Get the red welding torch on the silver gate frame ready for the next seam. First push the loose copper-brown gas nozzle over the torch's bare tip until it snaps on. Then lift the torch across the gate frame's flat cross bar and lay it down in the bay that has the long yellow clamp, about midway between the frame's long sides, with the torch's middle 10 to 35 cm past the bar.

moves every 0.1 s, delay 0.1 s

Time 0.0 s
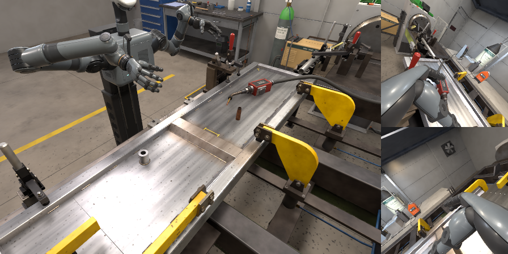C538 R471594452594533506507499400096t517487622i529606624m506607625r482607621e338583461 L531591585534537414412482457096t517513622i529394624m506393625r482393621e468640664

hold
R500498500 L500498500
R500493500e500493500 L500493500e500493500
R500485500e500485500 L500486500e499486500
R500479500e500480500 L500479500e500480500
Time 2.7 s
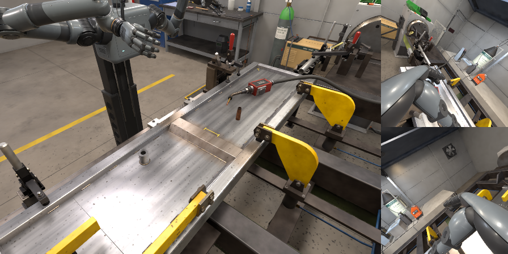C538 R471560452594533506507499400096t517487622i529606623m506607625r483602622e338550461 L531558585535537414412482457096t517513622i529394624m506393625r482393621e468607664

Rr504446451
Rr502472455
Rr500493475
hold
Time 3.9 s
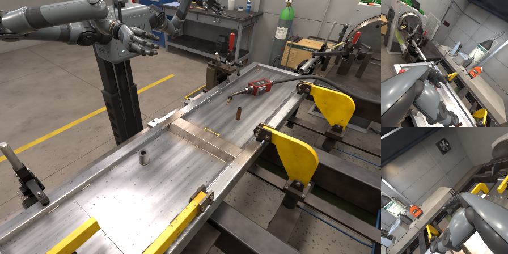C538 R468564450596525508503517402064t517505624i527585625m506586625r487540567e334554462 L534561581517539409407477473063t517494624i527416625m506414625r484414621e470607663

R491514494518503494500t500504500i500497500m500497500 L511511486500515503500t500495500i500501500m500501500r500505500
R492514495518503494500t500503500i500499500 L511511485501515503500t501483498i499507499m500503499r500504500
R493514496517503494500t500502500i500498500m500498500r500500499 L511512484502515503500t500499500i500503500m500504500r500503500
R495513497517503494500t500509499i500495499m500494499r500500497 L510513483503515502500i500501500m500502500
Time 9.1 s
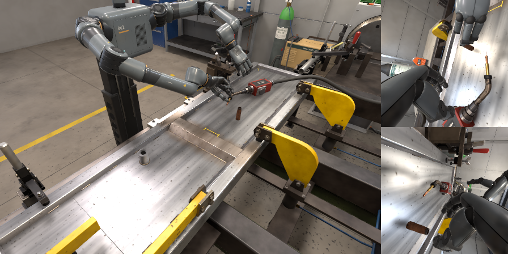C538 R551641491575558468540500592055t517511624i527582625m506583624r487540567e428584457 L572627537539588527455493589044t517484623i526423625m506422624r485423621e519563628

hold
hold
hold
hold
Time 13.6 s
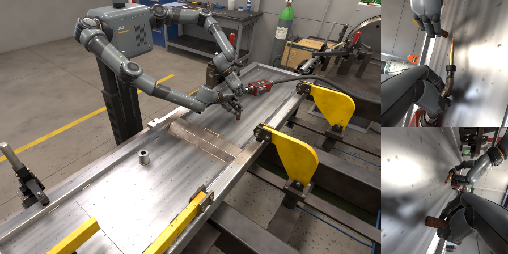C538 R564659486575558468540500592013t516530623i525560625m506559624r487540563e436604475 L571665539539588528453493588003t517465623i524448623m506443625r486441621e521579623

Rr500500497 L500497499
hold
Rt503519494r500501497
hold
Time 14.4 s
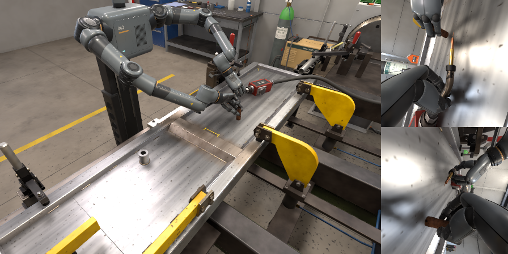C538 R564658485574559468541498591013t517530623i525560625m506558624r487542557e436603474 L572665539538588528453493588003t517465623i524449623m506443625r486441621e521579623

R498489500508506503500
R497488499511507505500
R496489499513508506500 Lt503483494i500504498
R495491498514509506500
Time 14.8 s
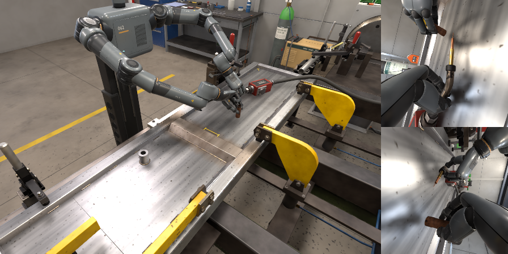C538 R563654485565570471552486584013t517530623i525560625m506558624r487542557e436598471 L572665539538588528453493588003t517465623i524448623m506443625r486441621e521578623

R494493498514510505500
R493494498514510506500
R493495498515510506500
R493497497515509506500
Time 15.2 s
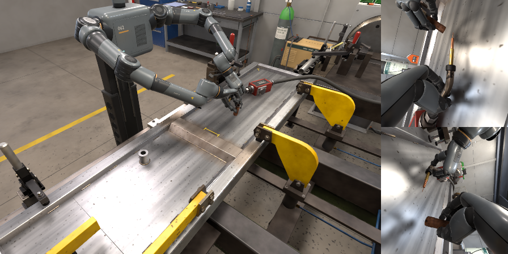C538 R560652484555581479566474571013t517530623i525560625m506558624r487542557e436593467 L572665539538588528453493588003t517465623i524448623m506443625r486441621e521578623

R492498498514509506500
R493497497514510506500
R493497498514510506500
R493499498514510506500
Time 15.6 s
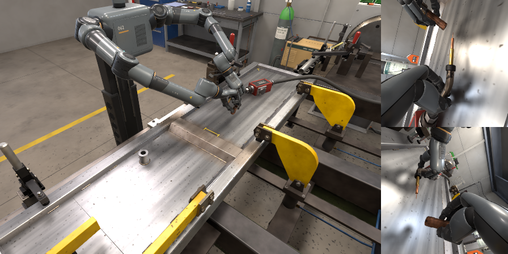C538 R557652484545589489577468554013t517530623i525560625m506558624r487542557e435589464 L572665539538588528453493588003t517465623i524448623m506443625r486441621e521578623

R493500499514509505500
R493500499514509505500
R493501499514510506500
R494501499514510506500 Li500503499m500509495
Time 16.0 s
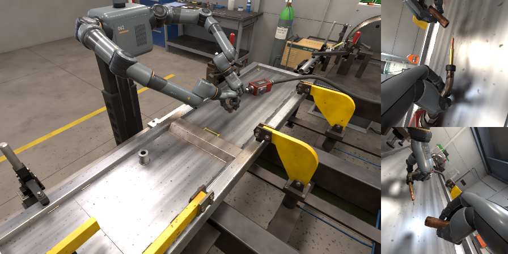C538 R554653484537593501586465538013t517530623i525560625m506558624r487542557e434586462 L572665539538588528453493588003t517465623i524448623m506443625r486441621e521578623

R494502500514510506500
R494502501514509506500
R495502501514509506500
R494504500514510506500
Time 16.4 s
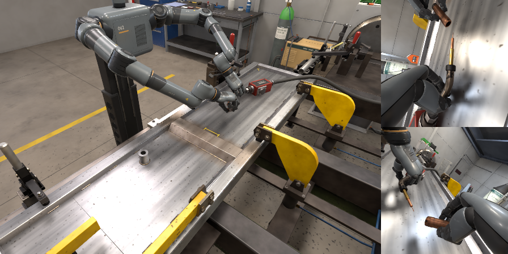C538 R552654484530594517593467518013t517530623i525560625m506558624r487542557e433585462 L572665539538588528453493588003t517465623i524448623m506443625r486441621e521578623

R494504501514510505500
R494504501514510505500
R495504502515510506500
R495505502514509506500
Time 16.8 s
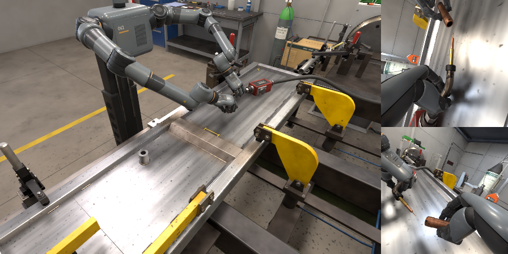C538 R550656485526591533596474497013t517530623i525560625m506558624r487542557e433585461 L572665539538588528453493588003t517465623i524448623m506443625r486441621e521578623

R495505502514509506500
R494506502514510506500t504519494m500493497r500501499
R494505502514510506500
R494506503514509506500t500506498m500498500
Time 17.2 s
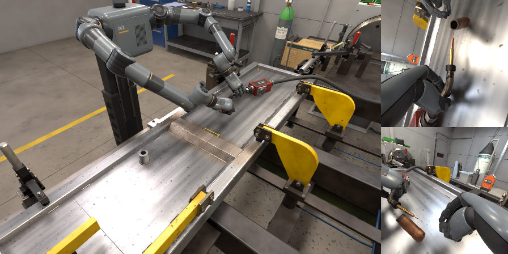C538 R548659487523583550596487477000t519543620i524554623m506552621r486543556e432585461 L572665539538588528453493588003t517465623i524448623m506443625r486441621e521578623

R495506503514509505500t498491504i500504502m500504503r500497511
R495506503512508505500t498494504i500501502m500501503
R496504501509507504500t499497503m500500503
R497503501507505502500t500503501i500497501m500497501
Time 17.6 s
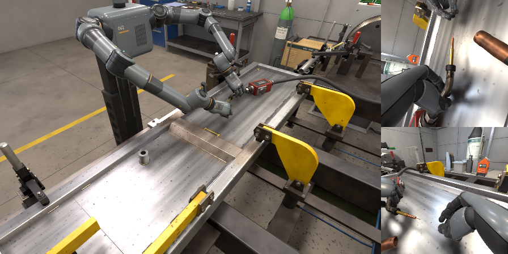C538 R547661488524576561594498465000t517537624i524555625m506553625r487540567e432586461 L572665539538588528453493588003t517465623i524448623m506443625r486441621e521578623

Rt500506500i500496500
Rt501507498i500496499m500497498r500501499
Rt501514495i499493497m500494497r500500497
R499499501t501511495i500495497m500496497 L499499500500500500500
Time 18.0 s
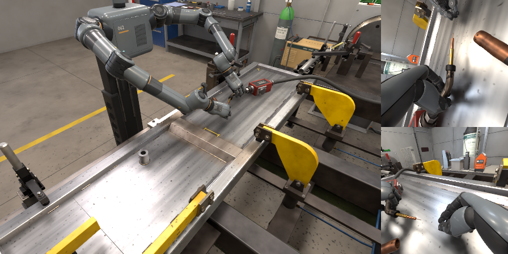C538 R546661488525575562593499464000t517542623i524553625m506550624r487540566e431588460 L572665539538588528453493588003t517465623i524448623m506443625r486441621e521578623

R498498503499498500500t501499499i500504500m500506500r500500499
R497497506497496500500t500484501i501514501m500514501r500500502
R496497510494494499500t500479501i502517500m500519501
R495495513492492499500i501515500m500516501 Lt502484495i500502500m500510495
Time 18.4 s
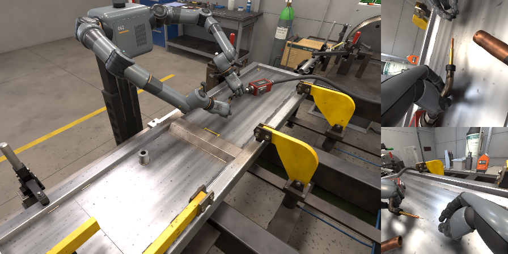C538 R546661490522577559595497469015t517531623i525564625m506562624r487540566e432586460 L572665539538588528454493588003t517464623i524448623m506443625r486441621e521579623

R494493517490489499500
R494493519489488498500m500504500
R493493521488487498500
R493494521488487499500
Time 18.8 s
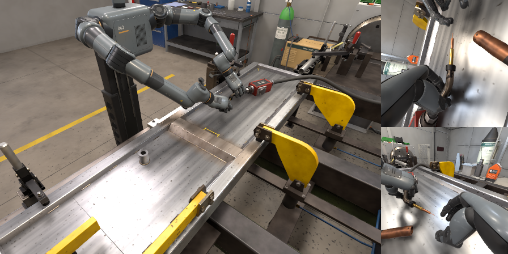C538 R543658498515586549599491486033t517522623i526572625m506572625r487540567e434580461 L572665539538588528454493588003t517464623i524447624m506443625r486441621e521579623

R494494522488487499500
R495495522488487499500
R496496521488486499500
R497498521488486499500
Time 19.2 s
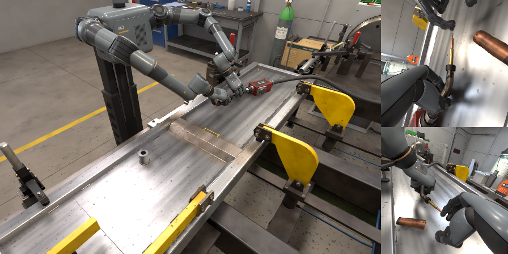C538 R541657507508593535599489508034t517522623i526572625m506572625r487540567e438572465 L572665539538588528454493588003t517464623i524447624m506443625r486441621e521579623

R498499521488487498500
R498500521488487498500
R499501521488487499500
R501501520489488499500
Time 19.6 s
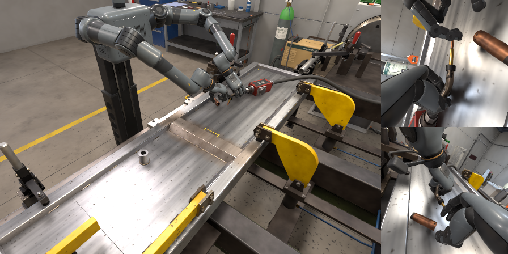C538 R540658516504598517594490532034t517522623i526572625m506572625r487540567e444566472 L572665539538588528454492588003t517464623i524447624m506443625r486441621e521579623

R501501518490490499500
R500501513493493499500
R499500508495495499500
R499500504
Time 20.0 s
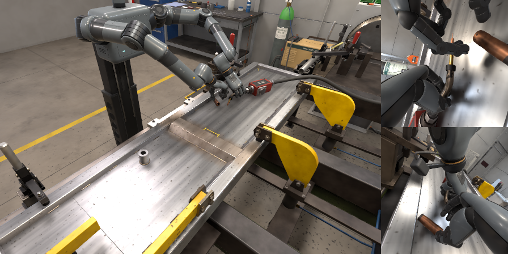C538 R541658521505600508591493542034t517522623i526572625m506572625r487540567e448564478 L572665539538588528454493588003t517464623i524447624m506443625r486441621e521579623

R499500502499499500500
hold
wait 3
R499499500
R499498500
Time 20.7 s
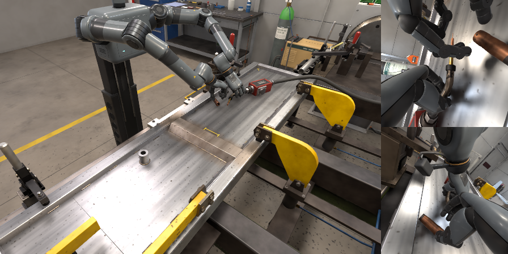C538 R541658521504600508591493542034t517522623i526572625m506572625r487540567e448563478 L572665539538588528454493588003t517464623i524447624m506443625r486441621e521579623

hold
hold
hold
R497502503499501500500
R495505506497502501500
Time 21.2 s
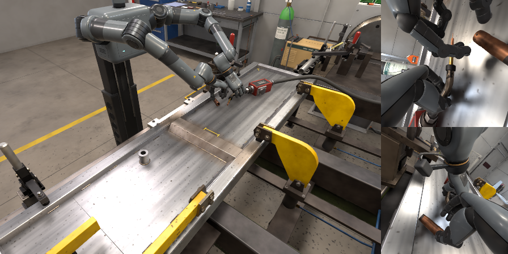C538 R541658521504600507591493542034t517522623i526572625m506572625r487540567e448563479 L572665539538588528454493588003t517464623i524447624m506443625r486441621e521579623

R495509508496502501500
R495511507496502500500
R496512505497501500500
R498511502
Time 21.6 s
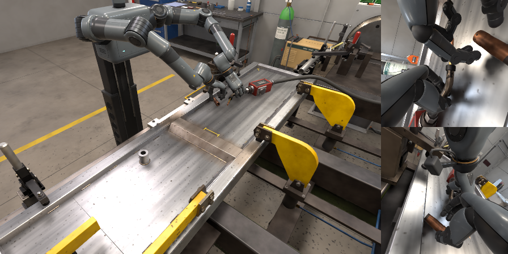C538 R539662524503600502592496539034t517522623i526572625m506572625r487540567e450562483 L572665539538588528454493588003t517464623i524447624m506443625r486441621e521579623

R499510500
R499508500
R499504500
hold
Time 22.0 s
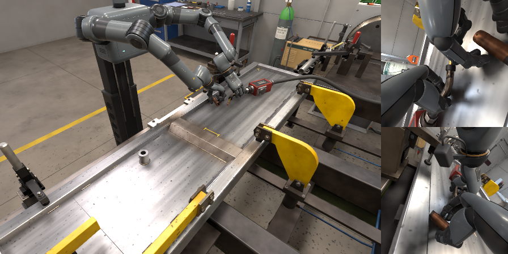C538 R539666524503600502592496539034t517521623i526572625m506572625r487540567e451565483 L572665539538588528454493588003t517464623i524447624m506443625r486441621e521579623

Lt501484494m500511494
hold
Rt500503500i500497500m500497500
Rt500506500i500495500m500495500
Rm500495500
Ri500495500m500495500
